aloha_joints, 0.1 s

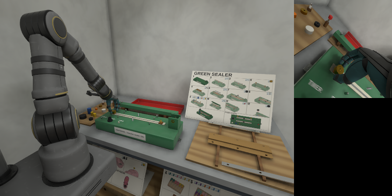R joints -51 10 -30 131 -55 12 77, 446 123 81, 0 0 -100, 100 -4 0, 29, tips 12 18 105, 20 60 105, 5 61 106. Torso joints 558. Base. Camera -162 -403 437, 84 43 -34, 44 -90 -3
[-0.898, 0.175, -0.531, 2.278, -0.960, 0.207, 1.340, 0.36, 0.012, 0.018, 0.105, 0.020, 0.060, 0.105, 0.005, 0.061, 0.106, 0.558, 0.000, 0.000, 0.000]

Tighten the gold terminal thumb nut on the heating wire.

[-0.899, 0.174, -0.531, 2.275, -0.958, 0.215, 1.345, 0.25, 0.012, 0.023, 0.105, 0.020, 0.056, 0.105, 0.005, 0.055, 0.106, 0.558, 0.000, 0.000, 0.000]
